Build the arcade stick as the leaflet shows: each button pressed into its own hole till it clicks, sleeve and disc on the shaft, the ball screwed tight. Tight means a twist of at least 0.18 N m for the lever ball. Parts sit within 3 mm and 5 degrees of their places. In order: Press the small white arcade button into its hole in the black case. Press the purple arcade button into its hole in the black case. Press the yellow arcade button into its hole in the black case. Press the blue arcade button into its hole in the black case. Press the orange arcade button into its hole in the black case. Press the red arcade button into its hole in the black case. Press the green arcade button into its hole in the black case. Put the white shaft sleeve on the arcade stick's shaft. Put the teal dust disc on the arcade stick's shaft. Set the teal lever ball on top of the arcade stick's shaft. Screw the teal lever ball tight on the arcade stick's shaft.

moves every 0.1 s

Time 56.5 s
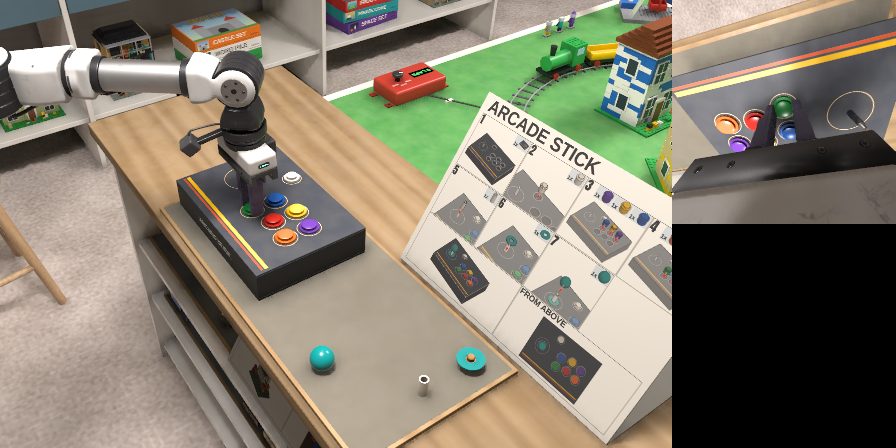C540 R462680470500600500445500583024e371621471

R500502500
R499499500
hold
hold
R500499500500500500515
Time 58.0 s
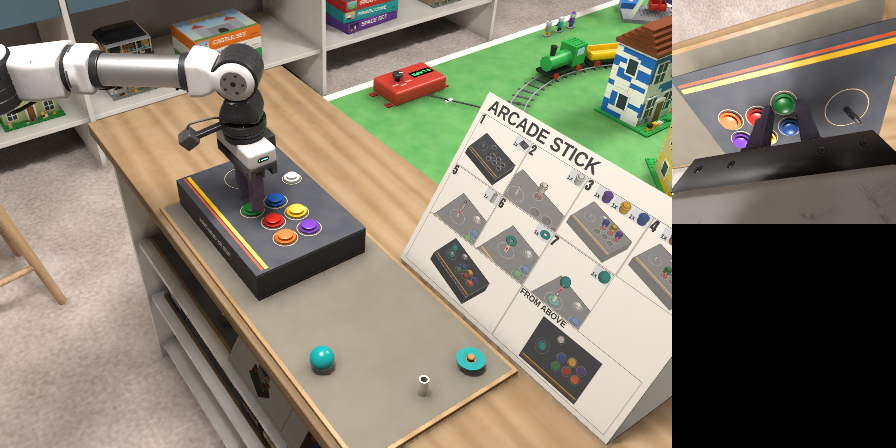C540 R462677470500600500445500583031e371620471

R511478486500500500494
R521481473
R530488462
R536495455500500500504
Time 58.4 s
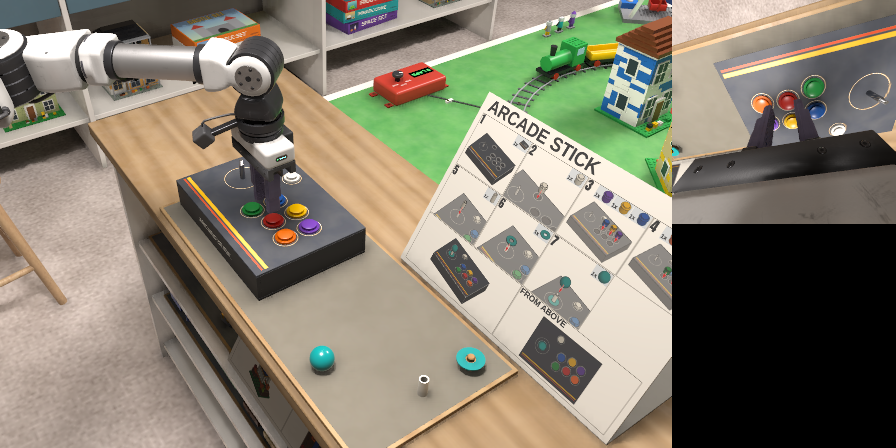C540 R471670458500600500445500583025e379616470

R536499454
R536502454
R536505455
R536507455
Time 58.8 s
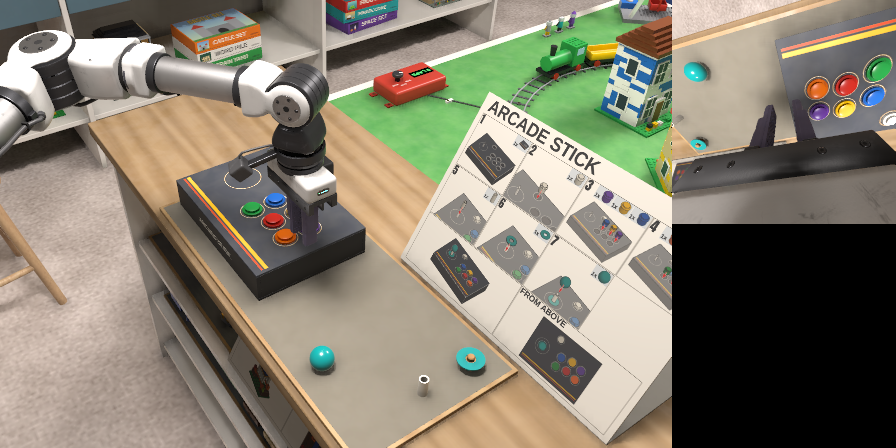C540 R486671439500600500444500583025e397615467

R535508455
R535509455
R536510455
R536510455
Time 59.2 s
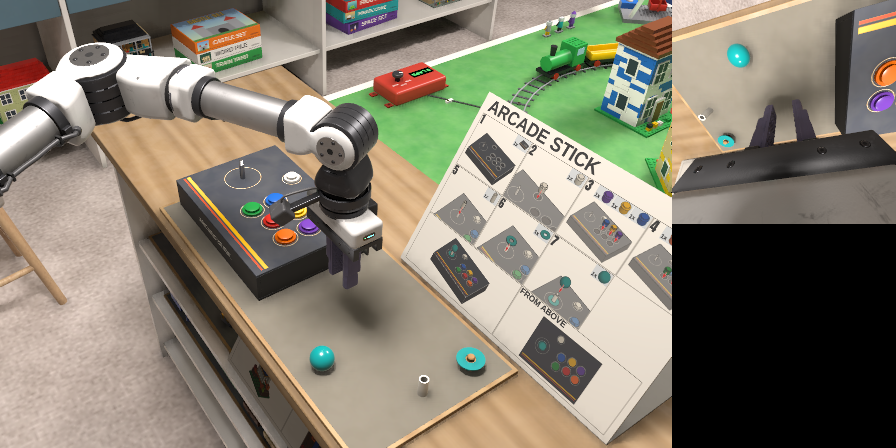C540 R500675421500600500444500583025e415616460

R535511455
R535511456
R535512456
R534513456
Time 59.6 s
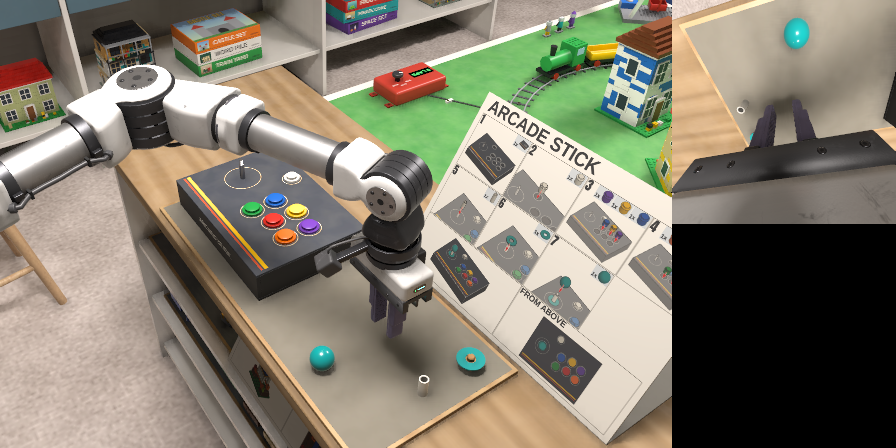C540 R514680402500600500445499583025e433618448

R533513458
R527511466499500499500
R519509476
R510505488
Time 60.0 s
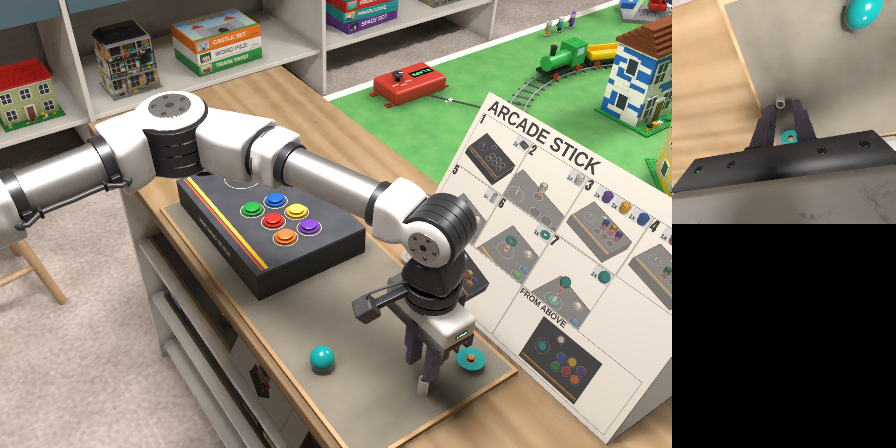C540 R524684390500600500445500583025e445621436

R503501496500500500500
R500500500
hold
R500501500
R500506500
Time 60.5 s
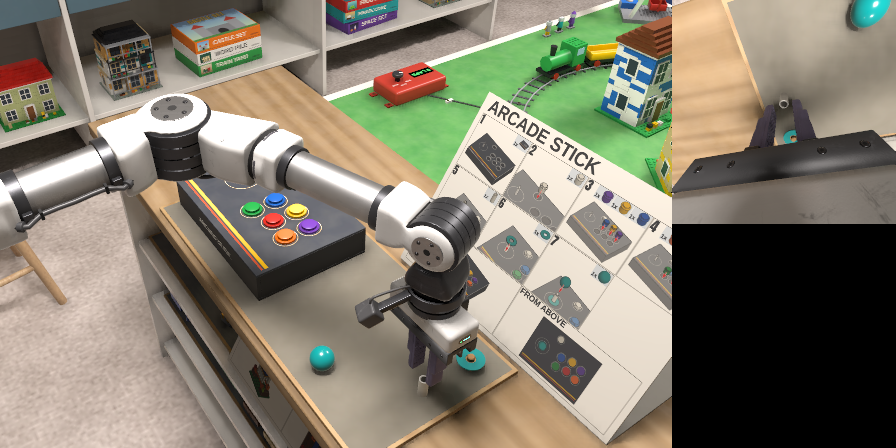C540 R524685389500600500444500583025e446621435

R500512500
R500516500
R500515500
R500510500
